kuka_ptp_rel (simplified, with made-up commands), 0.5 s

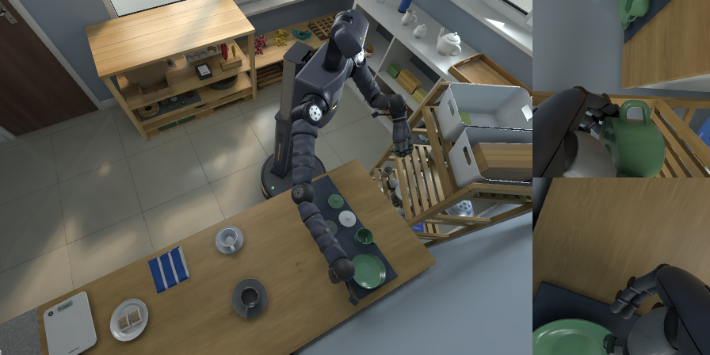R joints 52 58 -25 40 -115 91 -76, 543 -631 70, 52 54 -67, -46 -48 -74, 24, tips 15 27 125, 23 66 125, 6 67 125, -10 40 66, -21 39 59. L joints 36 17 -39 127 28 -85 -28, 498 14 180, 62 8 -78, -23 97 -8, 65, tips 15 -7 124, 21 -85 126, 4 -88 126, -12 -86 122, -27 -89 109. Torso joints 718. Base. Camera 310 -922 1201, -24 39 -89, 84 54 1

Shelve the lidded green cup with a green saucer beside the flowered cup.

R: PTP_REL {A1 0.77, A2 -3.44, A3 -1.64, A4 -1.92, A5 -1.44, A6 -2.87, A7 1.10}
R: GRIP(24.5)
L: GRIP(50.1)
